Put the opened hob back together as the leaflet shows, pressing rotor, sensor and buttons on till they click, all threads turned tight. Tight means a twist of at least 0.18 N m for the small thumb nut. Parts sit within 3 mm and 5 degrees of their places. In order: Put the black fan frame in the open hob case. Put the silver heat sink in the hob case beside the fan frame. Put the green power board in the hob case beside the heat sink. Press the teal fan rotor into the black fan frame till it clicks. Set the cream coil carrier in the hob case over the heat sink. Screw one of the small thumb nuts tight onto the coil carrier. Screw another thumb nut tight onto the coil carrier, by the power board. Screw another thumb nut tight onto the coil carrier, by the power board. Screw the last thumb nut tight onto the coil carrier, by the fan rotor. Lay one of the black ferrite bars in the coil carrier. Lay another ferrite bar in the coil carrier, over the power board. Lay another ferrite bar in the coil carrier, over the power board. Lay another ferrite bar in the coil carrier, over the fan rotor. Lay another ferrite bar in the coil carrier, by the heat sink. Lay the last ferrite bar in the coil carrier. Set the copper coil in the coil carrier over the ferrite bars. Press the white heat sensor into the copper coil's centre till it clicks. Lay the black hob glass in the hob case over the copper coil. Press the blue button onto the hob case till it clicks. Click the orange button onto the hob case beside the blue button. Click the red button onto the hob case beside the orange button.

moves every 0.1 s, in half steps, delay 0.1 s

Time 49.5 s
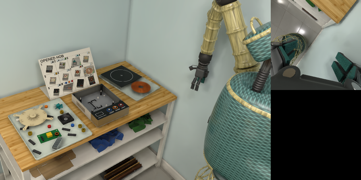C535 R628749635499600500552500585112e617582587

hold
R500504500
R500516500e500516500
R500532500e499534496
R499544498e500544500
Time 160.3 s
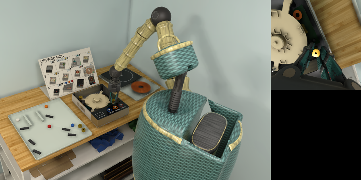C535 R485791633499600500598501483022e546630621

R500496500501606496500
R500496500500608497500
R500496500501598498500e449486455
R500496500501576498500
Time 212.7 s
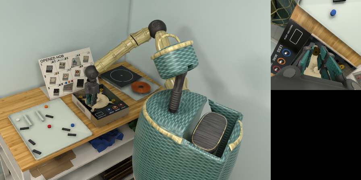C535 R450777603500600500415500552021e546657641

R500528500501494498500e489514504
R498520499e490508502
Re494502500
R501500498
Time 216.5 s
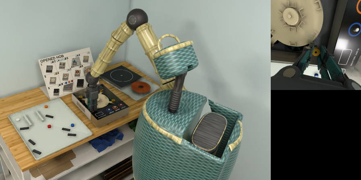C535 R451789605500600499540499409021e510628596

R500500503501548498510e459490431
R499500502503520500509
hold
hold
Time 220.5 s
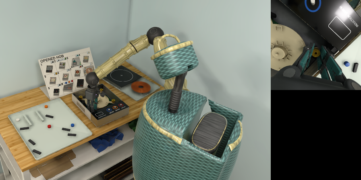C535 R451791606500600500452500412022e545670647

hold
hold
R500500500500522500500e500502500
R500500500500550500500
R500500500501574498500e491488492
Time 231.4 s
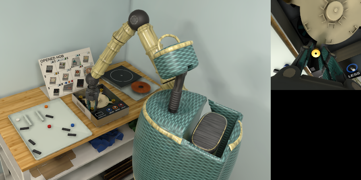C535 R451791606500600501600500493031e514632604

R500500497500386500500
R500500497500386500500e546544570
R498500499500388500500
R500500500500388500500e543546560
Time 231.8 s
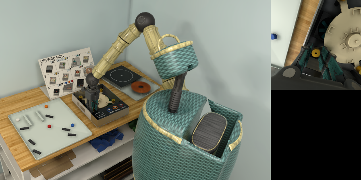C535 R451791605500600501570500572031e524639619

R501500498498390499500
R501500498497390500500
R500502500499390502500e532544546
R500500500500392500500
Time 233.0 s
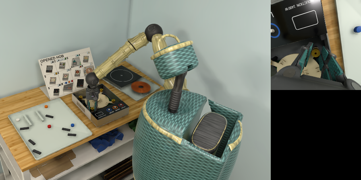C535 R451791606500600500402500479031e541664643

R498498499499446502488
R500500500500474500500
hold
hold
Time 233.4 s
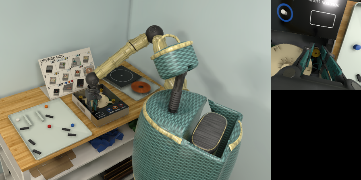C535 R451791606500600499414500448023e543667645

R501500498500500500500
R501500498500500500495
hold
hold
R500500500500524500500
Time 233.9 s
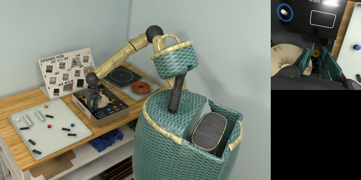C535 R451791606500600500415500448022e543667645

R500500500500552500500e494492495
R498500499500576500500
R500500500501594498500e490476487
R500500500501602498500
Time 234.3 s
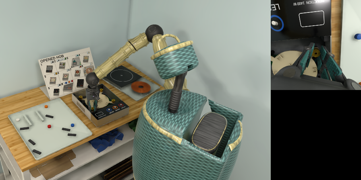C535 R451791606500600499404500472022e542665644

R500500500501602498500e483472480
R500500500501604498500
R500500500501604498500e479468475
R500500500501604498500
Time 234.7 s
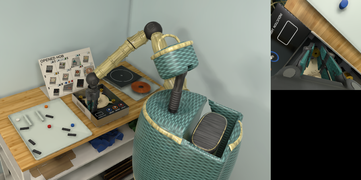C535 R451791606499600499412500547022e539658639

R500500500501606498500e475464468
R500500500501608498500
R500500500501608498500e470460461
R500500500501608498500
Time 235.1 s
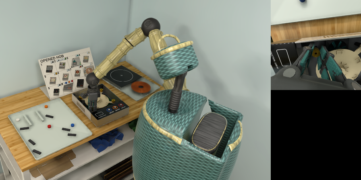C535 R451791606499600500482500598022e534651632

R500500500501610498500e463458451
R500500500501614498500
R500500500501614498500
R500500500501614498500e453458434
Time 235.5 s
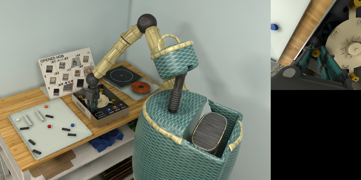C535 R451791606499600500562500579022e526642622

R500498500501612498500
R500498500501612498500e451464427
R500498500501614498500
R500498500503614497500e453474426
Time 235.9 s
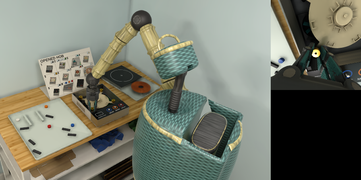C535 R451792605499600499600501504022e516633608

R499498502503614497500
R499498502501606498500
R499498502503586500500e467488449
R499498502503558500500
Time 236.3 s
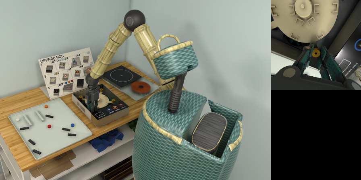C535 R451792605500600499569499428022e507629593

R500498503500530500500
hold
hold
R499498502500524500500
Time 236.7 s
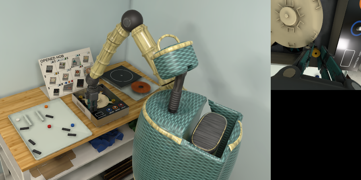C535 R451792605500600500548500412022e504628589

R499498502500544500500
R499498502501534498500
hold
hold
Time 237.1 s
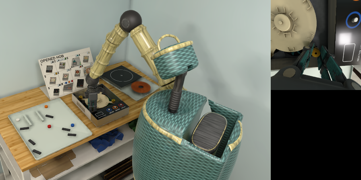C535 R451792605500600499531499405023e502628586

R500498503502500501510
R500498503502498501508
hold
hold
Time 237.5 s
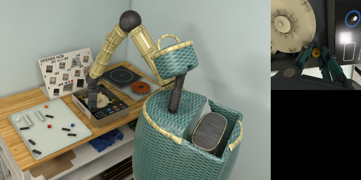C535 R451791606500600500527500404032e502627585

hold
hold
R500500497500500500487
hold
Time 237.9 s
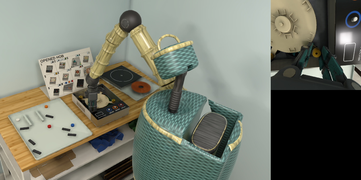C535 R451791606500600500528500404031e502627585

hold
hold
R500500503500500500494
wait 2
R499500502500524500500
R499500502500544500500
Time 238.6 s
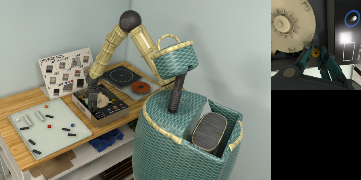C535 R451791605500600500527500404023e502627585

R499500502501532498500
R499500502503512500500
hold
R500500503
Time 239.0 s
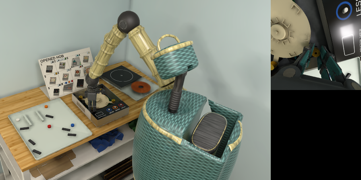C535 R451791605501600500507500400022e500627581

R500500503500502500510
hold
R500500500500500500500
hold
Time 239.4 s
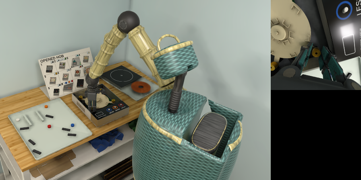C535 R451791606501600500505500400032e500627581

hold
hold
hold
R500478500
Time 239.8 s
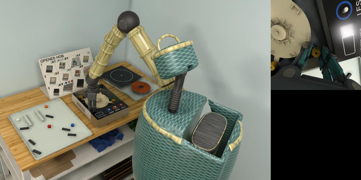C535 R451791606501600500506500400032e500627581

R498456499500498500500e529472493
R495442493500488500500e538466493
R490446487500472500500e534470494
R477470475500450500500e520486507
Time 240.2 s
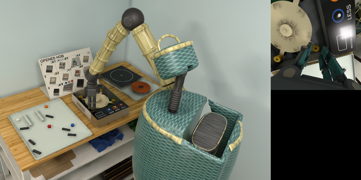C535 R450782605500600500512500401032e505622580

R466496463500428500500
R460512458500414500500
R458514454500406500500e493526533
R458516451498404499500
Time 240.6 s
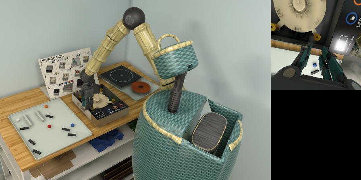C535 R443781597501600501564500423032e506622582

R458516451497404500500
R456516453499404502500e489536541
R456516453499404502500e488538542
R459516452499404502500e485542540
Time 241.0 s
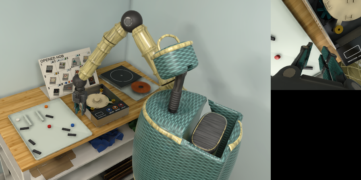C535 R433785586500600501599500487032e504629590

R458516451499402502500e483546538
R458516451500404500500e482550537
R458516451500404500500
R458516451497404500500
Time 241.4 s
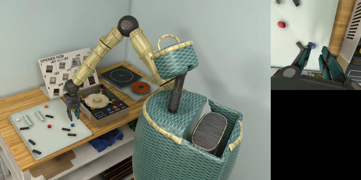C535 R424788575500600501582499558032e500639598

R458516454497406500500e475556529
R465518460499420502500e478552523
R472520468499436502500e480542514
R483522480499460502500e482532506
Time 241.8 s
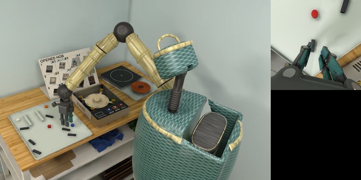C535 R415792566500600500529500596032e495651604

R492522491502484501500e487520502
R500516497500496500500e494510500
Re500500500
hold
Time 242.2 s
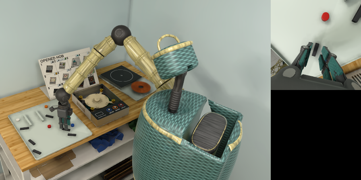C535 R413796564500600500517500599032e491656605

hold
hold
R501512498
R501524498502498501500
R501528498
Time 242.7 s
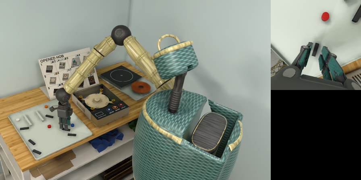C535 R413796564500600500517500599032e491656605

R501524498500500500500
R501514498
hold
hold
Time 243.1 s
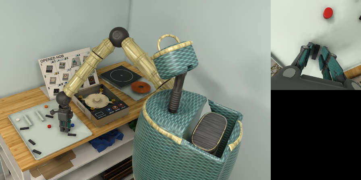C535 R414802564500600500516500599032e489659603

R500498500500500500478
hold
R500500500
hold
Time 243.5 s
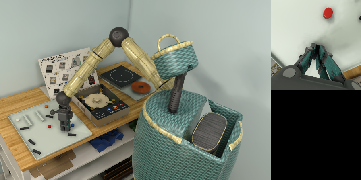C535 R414802564500600500516500599014e489659604

hold
R500500500500500500495
hold
hold
R502482504e512494510
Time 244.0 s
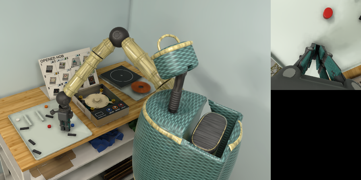C535 R414802564500600500516500599013e489659604

R506464515500502500500e527482518
R518454544500504500500e545474530
R530454573500506500500e561474546
R536456593500506500500e573478556
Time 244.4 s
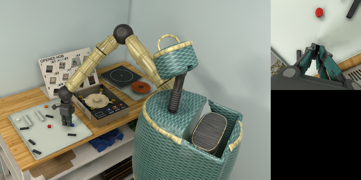C535 R416795569499600501518500598013e494655607

R540462604500508500500e577484557
R542464606500508500500e580486554
R542464606501508498500e578488550
R540462607501510498500e578490545
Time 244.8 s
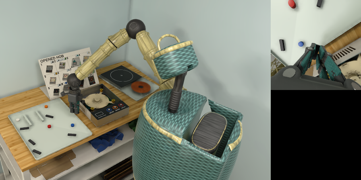C535 R424786591499600500523500597013e512651620

R540464607501510498500e577494542
R542464609503508500500e577496539
R540466605503508500500e574498536
R540474605501508498500
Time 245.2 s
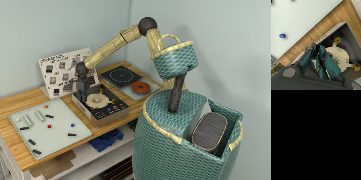C535 R435777618499600501531500595013e530650630

R538492598500508500500
R529522577
R518546550503504500500e507530519
R508550525
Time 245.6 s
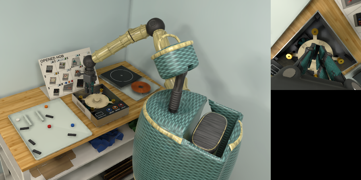C535 R442777636499600500535500594013e542652637

R502540507
R500526497500500500500
R500516497
R498508499
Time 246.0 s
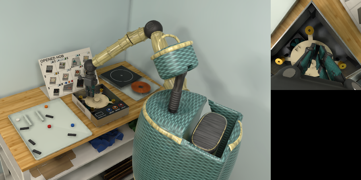C535 R443786639499600501536499593013e540657639

hold
hold
R501498498
hold
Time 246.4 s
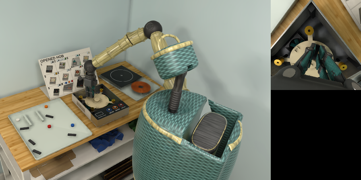C535 R443788639499600501536499593013e539658639

hold
R500506500505500510500
R500510500507500519500
R503510497504500514500
R504510495
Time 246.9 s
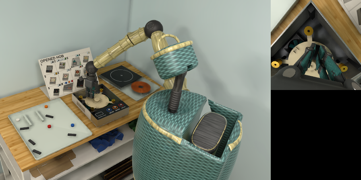C535 R443789640494600503536499593013e541656639

R503508497
R504504498498500496500
R504502498496500492500
R501502498496500489500
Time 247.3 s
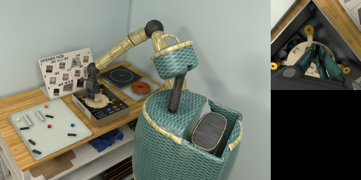C535 R443791639491600504536500593013e541657639

R500504497496500489500e486516504
R498504499496500492500
R498502499497500495500
R501500498
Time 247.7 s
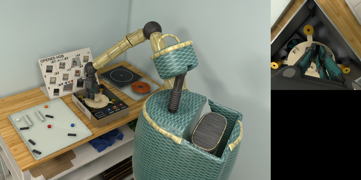C535 R443791639498600501536500593013e538659640

hold
hold
R501498498501500498510
R501498498501500498507
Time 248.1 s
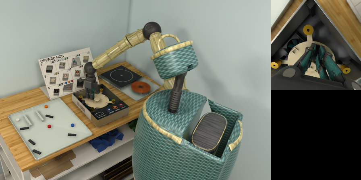C535 R443791639499600500536500593013e538660640

hold
hold
R498500499
hold
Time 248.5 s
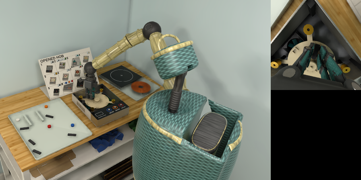C535 R443791639500600501536499593021e538659639

hold
hold
R500480500
R497458497
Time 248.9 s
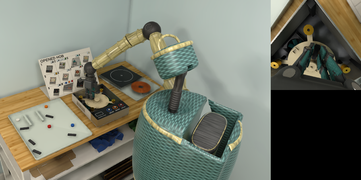C535 R443791639500600501536499593021e537660639

R482440485500498500500
R462434471e493476484
R436458451500496500500e458490478
R415488439500496500510e425502468
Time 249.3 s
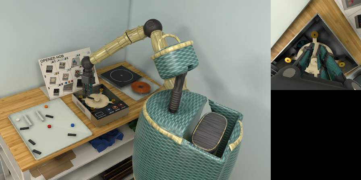C535 R437778635499600501535500594021e538654637

R405512430500494500500e406514462
R405522427500494500500e403522460
R407526427500496500500e404528458
R408526430500496500500e408532457
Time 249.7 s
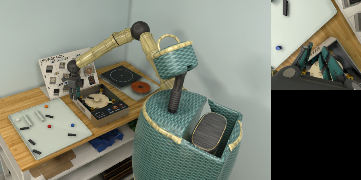C535 R419780622500600501532499595031e519657629

R405528430499494502500e410536455
R405528430499494502500e412540452
R411528432500494503500e421540451
R414528435500496503500e426544451
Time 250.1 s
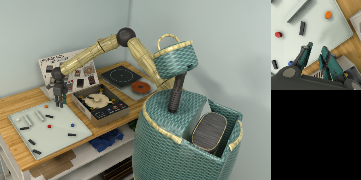C535 R399786606501600500528500596031e499665619

R427526446502496501500e437542457
R442526457
R467524474
R488522490
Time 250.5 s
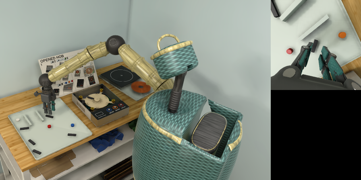C535 R382792594501600500525499597031e485674609

R498512499499498502500
hold
hold
hold
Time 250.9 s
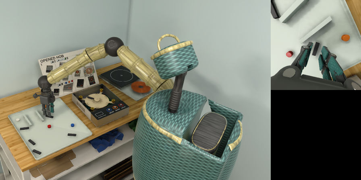C535 R381795592500600500524500597031e483676608

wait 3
R500500500
hold
R498496499
hold
hold
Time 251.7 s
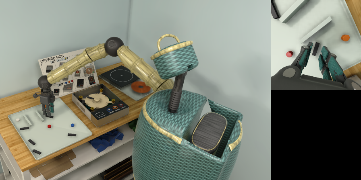C535 R381795593500600500524500597031e483676608

hold
hold
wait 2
R500512500
R500526500
